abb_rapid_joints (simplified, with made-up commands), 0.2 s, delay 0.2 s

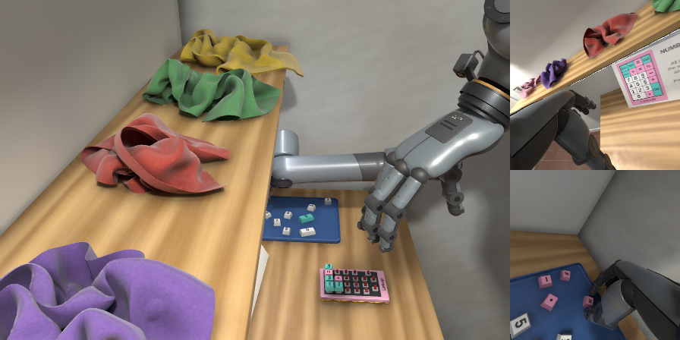R joints 11 31 19 63 -9 -69 69, 460 -685 25, 0 0 -100, 6 -100 0, 10, tips 17 28 124, 25 65 125, 6 44 75, -13 40 66. L joints 89 52 -59 109 -112 93 -107, 500 0 393, 0 0 -100, -100 0 0, 96, tips 17 13 122, 29 -106 123, 6 -107 125, -18 -107 121. Torso joints 727. Camera 825 399 715, -27 -84 -47, -95 32 -3
T_ROB_R: MoveAbsJ [11.4,31.1,18.6,62.7,-9.3,-69.3,68.8], v10, fine, tool0;
T_ROB_R: g_MoveTo 10.2;
T_ROB_R: Set_thumb [17.1,27.7,123.6];
T_ROB_R: Set_index [25.1,64.9,124.9];
T_ROB_R: Set_middle [5.6,43.8,74.8];
T_ROB_R: Set_ring [-13.1,40.1,66.4];
T_ROB_L: MoveAbsJ [88.8,52.1,-58.7,108.7,-112.1,92.6,-107.4], v10, fine, tool0;
T_ROB_L: g_MoveTo 96.0;
T_ROB_L: Set_thumb [16.8,12.6,122.0];
T_ROB_L: Set_index [29.1,-106.0,123.5];
T_ROB_L: Set_middle [5.6,-106.9,124.6];
T_ROB_L: Set_ring [-18.0,-107.0,121.0];
Set_torso [727.4];

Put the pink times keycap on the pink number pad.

T_ROB_R: MoveAbsJ [11.5,31.0,18.5,62.1,-9.4,-68.8,69.1], v20, fine, tool0;
T_ROB_R: g_MoveTo 5.1;
T_ROB_R: Set_thumb [17.1,32.7,123.6];
T_ROB_R: Set_index [25.1,59.9,124.9];
T_ROB_R: Set_middle [5.6,43.8,74.9];
T_ROB_R: Set_ring [-13.1,40.1,66.9];
